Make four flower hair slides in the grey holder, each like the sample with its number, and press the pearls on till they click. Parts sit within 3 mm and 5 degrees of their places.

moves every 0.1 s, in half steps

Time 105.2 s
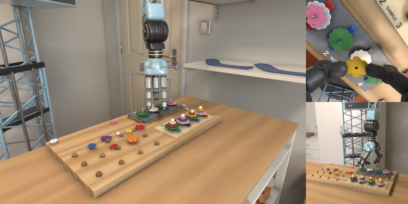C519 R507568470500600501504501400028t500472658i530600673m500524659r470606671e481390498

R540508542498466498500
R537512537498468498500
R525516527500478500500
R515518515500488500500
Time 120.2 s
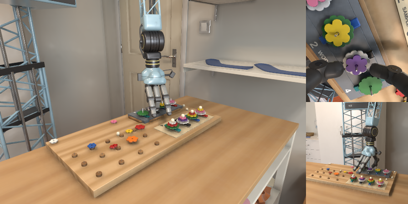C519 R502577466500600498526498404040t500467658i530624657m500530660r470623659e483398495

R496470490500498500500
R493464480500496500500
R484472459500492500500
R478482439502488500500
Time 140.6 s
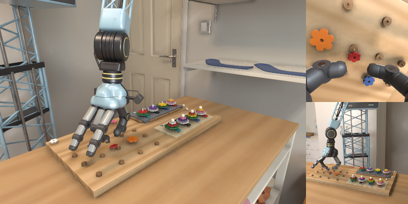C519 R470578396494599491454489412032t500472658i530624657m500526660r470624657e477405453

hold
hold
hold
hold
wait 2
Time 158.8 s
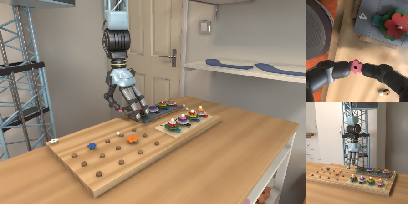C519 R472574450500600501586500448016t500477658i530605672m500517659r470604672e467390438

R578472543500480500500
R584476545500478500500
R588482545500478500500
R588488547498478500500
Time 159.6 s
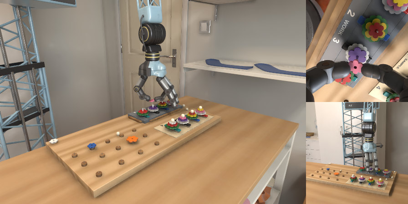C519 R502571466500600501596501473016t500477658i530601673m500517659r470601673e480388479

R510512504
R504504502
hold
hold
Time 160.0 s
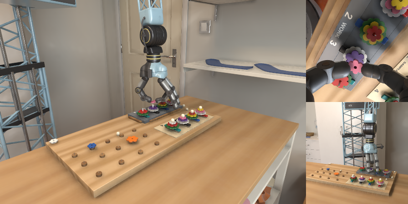C519 R503572466500600501596500474016t500477658i530601673m500517659r470601673e481390480

hold
hold
R498502500502500512500
R498502498503500524500e515532587
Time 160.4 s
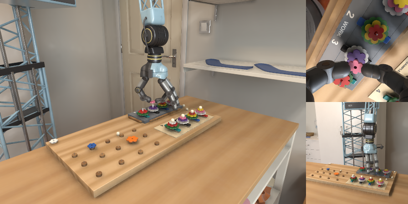C519 R503572466494600502596506474016t500477658i530601673m500517659r470601673e481391483

R502506502503500524500
R502512502503500518500
R500514496502500510500
R498516496
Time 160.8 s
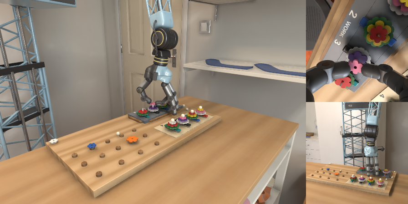C519 R503574466483598504595518474016t500477658i530601673m500517659r470601673e484399493

R500514502
R500512502
hold
Rt500504498i500499501m500497500
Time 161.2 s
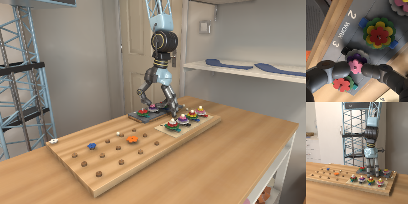C519 R503576466483598504595518474016t500477658i530601673m500517659r470601673e484401493

hold
hold
Rt500502499m500498499
Rt500499500i500501499m500499499
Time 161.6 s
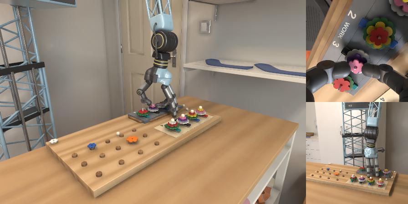C519 R503576466483598504595517474017t500477658i530600674m500518660r470601673e484401493

Rm500500499
Rt500499500m500501500
Rt500499500
Rt500498500m500502500
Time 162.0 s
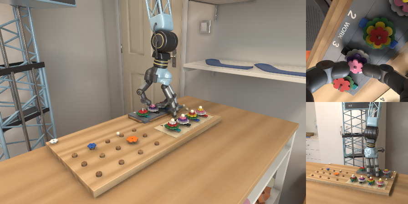C519 R503576466483598504595517474018t500476658i530601673m500518660r470601673e484401493

Rt500495500i500501499m500505500r500502499
Rt500494500i500512493m500508500r500512493
Rt500496500i500518489r500518489
Ri500517489r500516489
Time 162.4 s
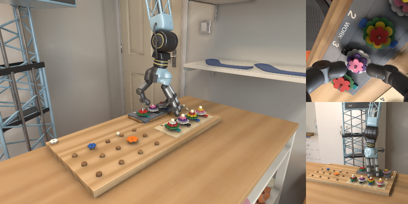C519 R503576466483598504595517474031t500471658i530615665m500526660r470615665e484401493

Ri500511491r500511491
Ri500507494
R500494500r500507494
R500484500t500501500e498488510
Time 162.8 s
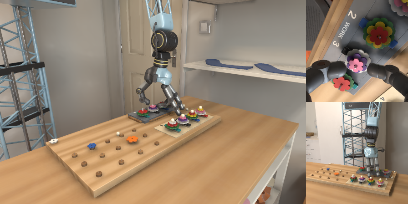C519 R503575466483598504595517474032t500471658i530624657m500526660r470620662e484400493

R492474494500496500500i500501499
R477466485500490500500
R459466470500482498500r500502498
R442472458500476496500
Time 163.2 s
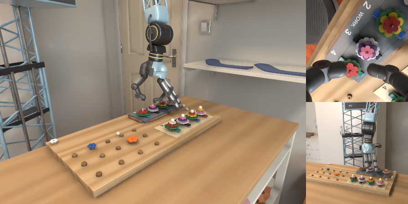C519 R497569462484599502597516483031t500472658i530624657m500526660r470623658e482393491

R428480447500470496500
R418486443500464496500r500503497
R414490439500462496500r500503497
R412494439500464496500
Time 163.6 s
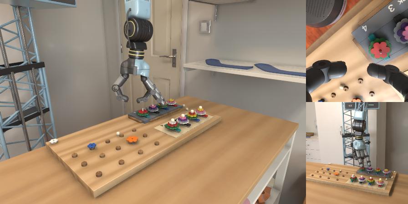C519 R479566449488599498599512510031t500472658i530624657m500526660r470622659e477384471

R410498437502464496500
R410502439502462496500
R412504439502462496500
R412506439502464496500
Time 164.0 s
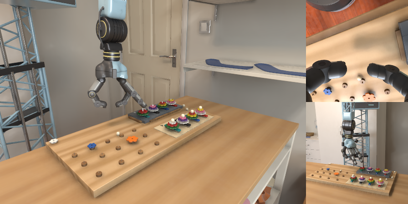C519 R460566436493600497592508538031t500472658i530624657m500526660r470622659e469382446

R412508437502464496500
R412510437504464496500
R412512439504464496500
R410514439502462498500e432518401
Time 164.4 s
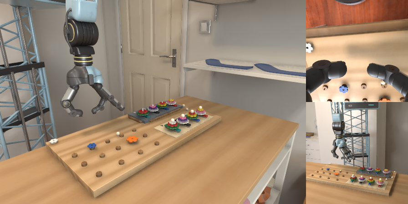C519 R441569422497600498578504562031t500472658i530624657m500526660r470622659e455384423

R412518439502462498500e429522407
R414522439504466496500e427526413
R424526445504468496500e435528425
R438528456502474498500e442530438
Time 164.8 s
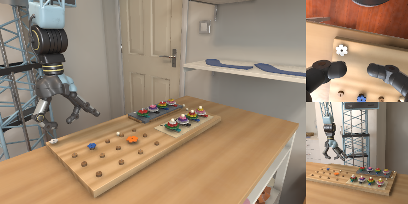C519 R424574410500600500559500581031t500472658i530624657m500526660r470622659e440389404

R453528468502482500500e460530456
R473526481502490500500e479526475
R488518492500494500500e490520488
R496508498e500508498
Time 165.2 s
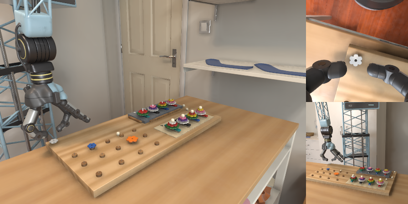C519 R418579406500600501553499585031t500472658i530624657m500526660r470622659e433395397

hold
hold
hold
R500506498
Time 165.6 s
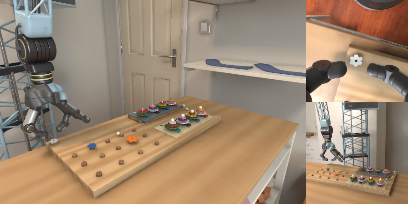C519 R418579406500600501553499585031t500472658i530624657m500526660r470622659e434395397

R502512498
R502518498
R502522500
R500522500
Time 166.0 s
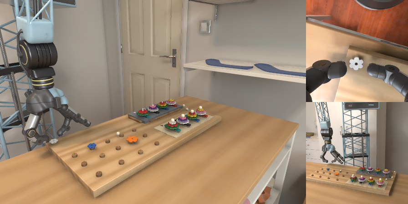C519 R419583406500600501553499585031t500472658i530624657m500526660r470622659e434399397

R500518500
R500514500
R500510500
hold
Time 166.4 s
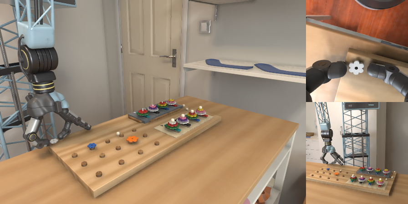C519 R419586406500600501553499585031t500472658i530624657m500526660r470622659e435402397

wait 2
Rt500502500m500498500r500503497
Rt500505500m500495500
hold
Rt500504500m500495500r500503497
Rt500503500m500495500
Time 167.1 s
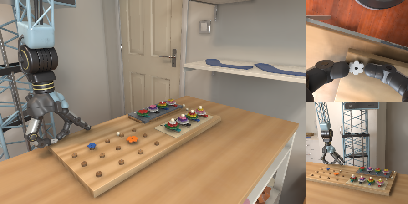C519 R419586406500600501553499585022t500476658i530624657m500522660r470621660e435403397

Rt500503500m500495500
Rt500499500m500499500
Rt500500499i500499501m500498499r500503497
R500500500t500501498i500493506m500496497r500499501
R500492500m500496498r500496504
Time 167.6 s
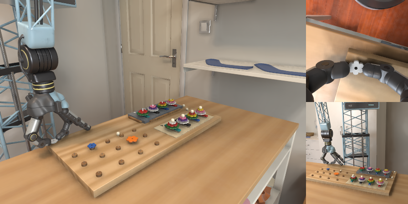C519 R419586406500600501553499585019t500476658i530623658m500519660r470620661e435402397

R502482500t500503499i500492506m500495499r500494505
R510474506500506500500i500492506m500497499r500494505
R520470513500510500500t500503499i500492506m500497499r500494504
R535470523500516500500t500504499i500492505m500497499r500496502
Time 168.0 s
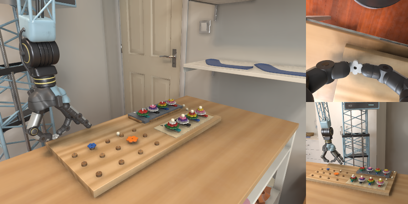C519 R421581407500600501556499583016t500477658i530613666m500517659r470613667e436397398

R549470532500524500500i500492505r500497502
R560472542500530500500i500492505r500494504
R570474549500534500500t500504498i500493504m500496499r500493504
R574478551500536502500r500496502
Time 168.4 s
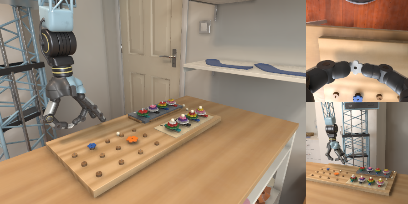C519 R433575415500600501573500569016t500477658i530603672m500517659r470606671e444391407

R576482551500538500500r500497501
R576484551500538500500i500498501r500496502
R574486549500536500500
R576486551500536500500
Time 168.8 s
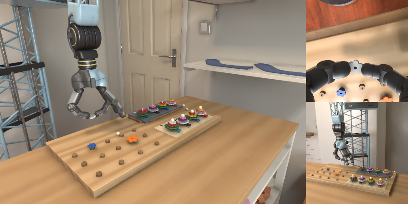C519 R450571426499600500589500545016t500477658i530600674m500517659r470602673e454386421

R578488551500536500500
R576490551500536498500
R574492551500538498500
R574494549500538500500
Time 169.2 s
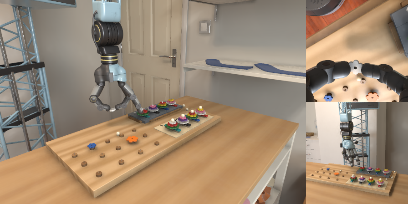C519 R466569437500600500598500518016t500477658i530600674m500517659r470601674e464384435

R576496551500536500500
R578500551500536500500
R574502551500536500500
R566506545500534500500
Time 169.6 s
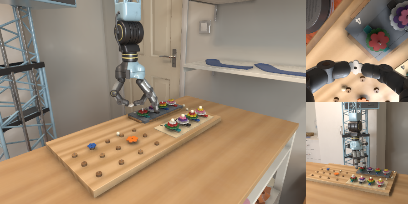C519 R483569448499600501600501490016t500477658i530600674m500517659r470601674e473384454

R557510538500528498500
R539514525500520498500
R522514513500512500500
R510510506
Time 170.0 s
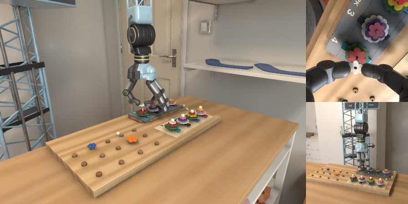C519 R492571454499600501597501474016t500477658i530600674m500517659r470601674e477388465

hold
hold
hold
hold
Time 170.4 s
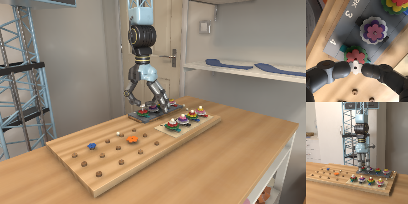C519 R492572455499600501597501474016t500477658i530600674m500517659r470601674e477389465

R500502502504500510500
R500502502507500520500
R502506502507500522500m500497500r500499500
R502510500503500516500
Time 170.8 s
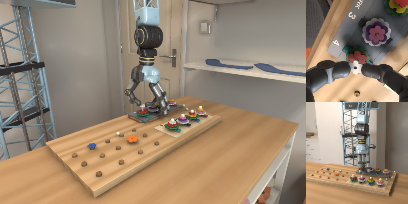C519 R492573455488599505596513474016t500477658i530600674m500517660r470600674e480392475

R498514498502500508500
R498516498
R500514500
R500510502
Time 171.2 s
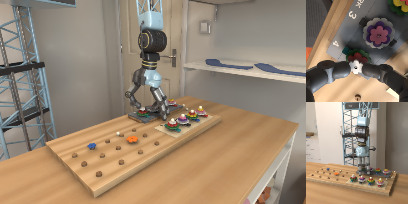C519 R492576455484599506595517474016t500478658i530600674m500518660r470600674e482397478

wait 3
Rt500502499m500498499
Rt500501500m500499500
Rt500499500m500501500
hold
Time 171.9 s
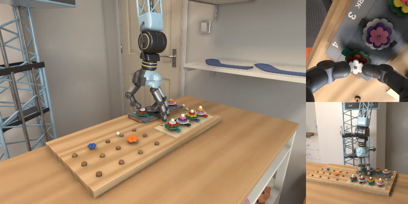C519 R492576455485599506595516474017t500477658i530600674m500518661r470600674e482397477

Rt500498500m500502500
hold
Rt500495500i500507496m500506500r500507496
Rt500495500i500515491m500507500r500514492
